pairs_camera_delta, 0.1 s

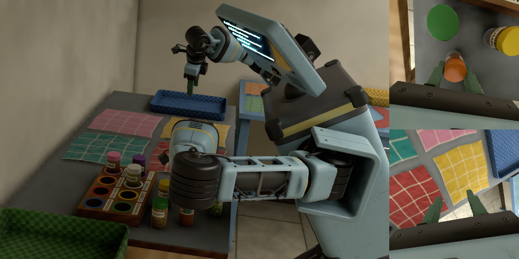R -7 -157 1799, -9 75 66, 30 -61 73, 54. L -15 205 1320, -12 93 35, 11 -33 94, 41. Base. Camera 720, 11 -93 -35

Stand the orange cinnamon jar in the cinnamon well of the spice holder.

L: position x=+0 y=-4 z=-1 rotation rx=-0.1 ry=+0.0 rz=+0.1 grip=-5
